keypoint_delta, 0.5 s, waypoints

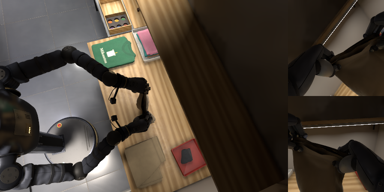R 76 926 204, 37 61 71, 90 -43 -9, 0, tips 13 44 122, 22 56 125, 3 58 125, -12 51 121, -27 53 109. L 66 879 316, 41 91 9, -90 40 15, 0, tips 18 -43 123, 20 -58 126, 3 -52 124, -13 -49 122, -27 -51 109. Base. Camera 2136, 7 95 32, 100 -7 0

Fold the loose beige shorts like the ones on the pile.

R459521506502501498502500498t507534479i497477489m501487494r500500500l500500500 L457521507504499501503499501t503464478i499527487m501509495r500500500l500499500 B500500500
